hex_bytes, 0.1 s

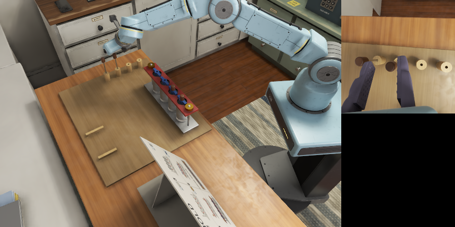R -240 688 946, -48 76 44, 68 0 73, 34. Camera 1703, -1 76 65, 100 2 0

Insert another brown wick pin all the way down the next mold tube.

7D37E982D7F67FD7F7A22
